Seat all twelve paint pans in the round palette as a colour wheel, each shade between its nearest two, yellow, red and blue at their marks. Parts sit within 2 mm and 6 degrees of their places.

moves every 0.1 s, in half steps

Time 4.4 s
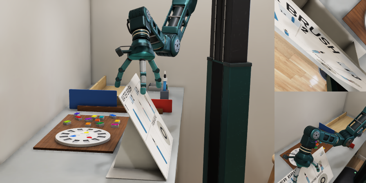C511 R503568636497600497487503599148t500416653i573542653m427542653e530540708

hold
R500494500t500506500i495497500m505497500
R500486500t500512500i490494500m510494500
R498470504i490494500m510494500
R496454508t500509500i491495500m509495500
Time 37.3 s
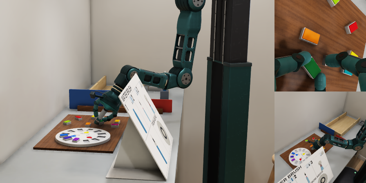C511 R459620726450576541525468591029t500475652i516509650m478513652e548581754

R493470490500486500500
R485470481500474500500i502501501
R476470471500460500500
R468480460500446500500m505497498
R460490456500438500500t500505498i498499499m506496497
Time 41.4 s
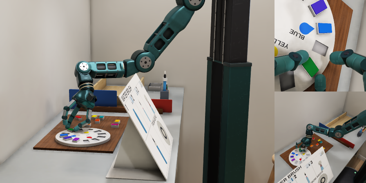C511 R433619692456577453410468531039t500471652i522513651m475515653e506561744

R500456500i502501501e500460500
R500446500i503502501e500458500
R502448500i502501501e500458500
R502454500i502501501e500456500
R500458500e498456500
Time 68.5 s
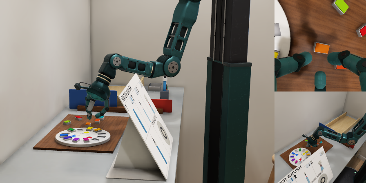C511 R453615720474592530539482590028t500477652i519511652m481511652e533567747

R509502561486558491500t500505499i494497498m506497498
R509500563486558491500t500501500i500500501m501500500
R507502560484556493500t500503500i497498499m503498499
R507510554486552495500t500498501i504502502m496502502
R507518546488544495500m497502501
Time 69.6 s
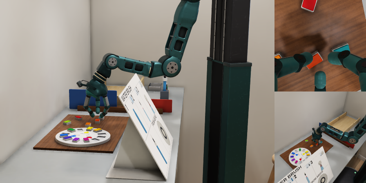C511 R456619739499598521585490551028t500478652i519511653m481511652e535568754

R500502500
R500510500
R502520500
R502522500
R500518500t500502500i497498500m502499500
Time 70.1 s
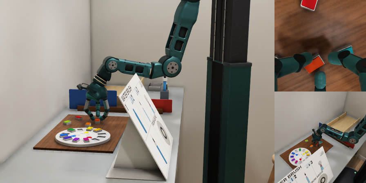C511 R456623739499598521585490551028t500478652i519511653m481511652e535569754

R500512500t500505500i495497500m504498500
R500508500
Rt500502499i497498498m502499499
R500502500t500504498i494496497m506496497
Rt500507497i491495495m510494495
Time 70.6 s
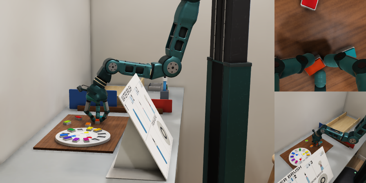C511 R456625739499598521585490552019t500482652i514508651m484509652e535569754

Rt500508497i491495496m510494495
hold
Rt500506498i499499500m508495497
R500492500t500505498i501501501m507496497
R500480498500498500500
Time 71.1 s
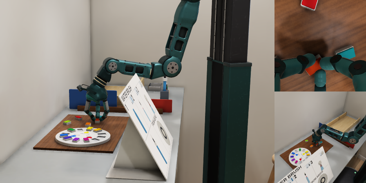C511 R456623739499598521585490552012t500483652i507504649m485509652e535569754

R501472488500492500500t500503499i502501501m504497498
R503470474500484500500i502501501
R507468450500472500500i502501501
R508470426500458500500i502501501m503498499
R509478404500444500500
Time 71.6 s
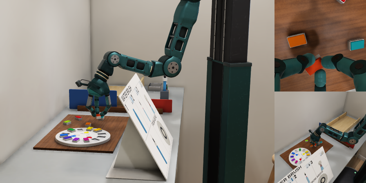C511 R458616729494598520572490569015t500482652i509505650m485509652e535568752

R512486389500434498500m504497498
R514494383500430498500t500505498i498499499m506496497
R512498383498430500500m507496497
R514500383498430500500t500506498i497498499m507495497
R514502385498430498500
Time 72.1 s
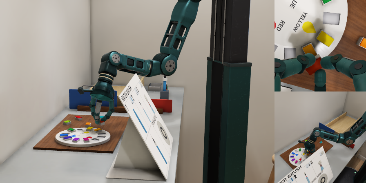C511 R462614694482598513509489599013t500483652i508505649m485509652e529565742

R512510396498438498500m506496497
R509518414498448500500t500504498i501501500m505496497
R505520442498464500500t500503498i503502501m504497498
R504516466498480500500t500502499i504502502m503498499
R501510486498490500500m502498499
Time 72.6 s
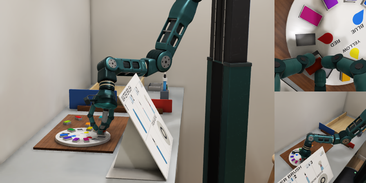C511 R464618677480598506474489596014t500482652i509505650m485509652e523559732

Rt500505498i499500500m505497498
R500500502m505496497
hold
R500502500t500504499m505497498
R500504500500502500500i501500500m504497498
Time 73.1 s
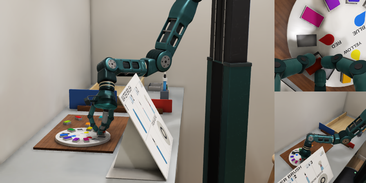C511 R464619676480598505473490596014t500482652i509505650m485509652e522559732

R500508500m504497498
R500510502t500503499m504497499
R500510500i502501501m503498499
R500510500t500502499i502501501m502498499
R500510500t500501499m502498499
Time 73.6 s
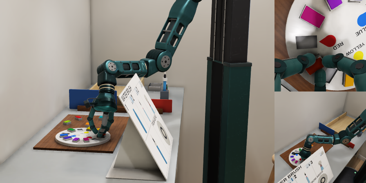C511 R464621676479598505474490596016t500482653i511506651m484509653e522559732

Rt500501500i499500500m501499500
Rt500499500m499500500
Ri500500499m499501500
Rt500498500i502501500m498501500
Rt500498500i503502500m497501500
Rt500496500i504502500m496502500
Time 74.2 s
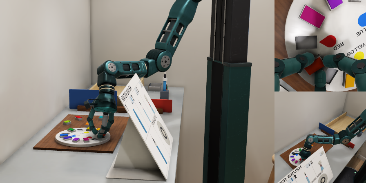C511 R464622676479598505474490596020t500480653i512507651m482510653e522559732

Rt500496500
Rt500496500m497502500
Rt500497500
Rm498501500
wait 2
R500490500t500501499i503502501m502499499
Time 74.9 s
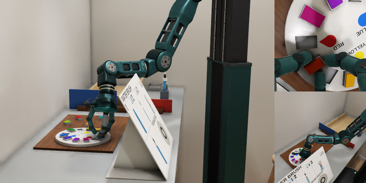C511 R464622676480598505474490596027t500476652i515508650m479512652e522559732

R500480502500502500500t500504499i499500500m506497498
R494472508502502502500
R485470519502502504500t500504499m505497498
R474476537504506508500t500499500i501501500m500500499
R463484554505508512500t500494500i507504501m494503501
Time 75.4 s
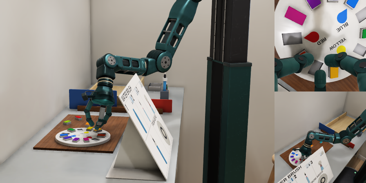C511 R460615682475597508478487597021t500479651i515508650m484509650e523560734

R450492569505510516500t500491501i511506502m490506502
R442496579507512520500
R437498585509512521500t500496501
R439498585509512521500
R439500585509512521500
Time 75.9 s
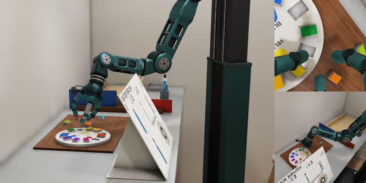C511 R443614704459590517491478597041t500471652i525514652m475514652e523562742

R439500585509512521500
R439498587511514521500
R439500585511514521500
R446512573509510519500
R457522560509508515500
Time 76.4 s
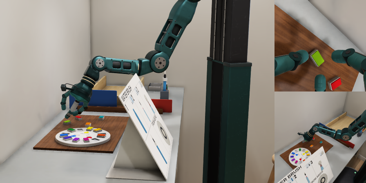C511 R426615726447580529507470595041t500471652i525514652m475515652e521563747

R472522541507506510500
R483516523504504506500
hold
R498502502
hold
hold
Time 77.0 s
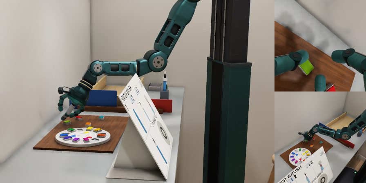C511 R423618731445577533510468594041t500471652i525514652m475515652e519562748

R500510500
R500520498
R500522498
R502518498t500503500i498499500m502499500
R500514500t500505500i496498500m503498500
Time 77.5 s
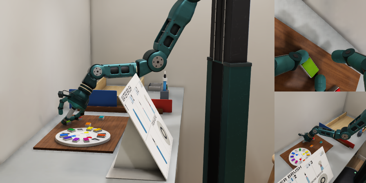C511 R423622731445577533510467594041t500471652i525514652m475515652e519562748

R500508500
Rt500501500i499499500m501500500
R500502500t500503498i496498498m504497498
Rt500507497i492496496m509495496
Ri492495496
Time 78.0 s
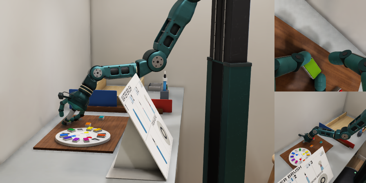C511 R423623731445577533510468594032t500475652i519511651m478513651e518561748

Rt500507498m509495497
R500498500t500507498i497498499
R500488500i498499500m509495497
R500478500500498500500t500508498i498499500m510494497
R504474492500494500500t500508497m510494496
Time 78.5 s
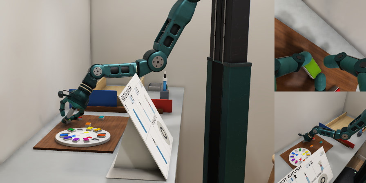C511 R423621731444577532510468594026t500476652i513507648m478513652e519562748

R511472485500488500500t500507497
R520470469500478500500t500505498i502501501m507496497
R527470453500466500500t500504499i504502502m505497498
R535482440500456500500t500503499i505503502
R540492430500448500500m504498499
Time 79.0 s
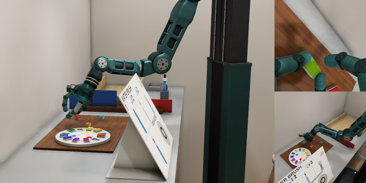C511 R429614720438577517486468594028t500475653i515509650m478513652e524564749

R542498424500446500500m503498499
R540500426500446500500
R536508434500452500500m505497498
R529514446500460500500t500506498i498499499m507496497
R520518461500472498500
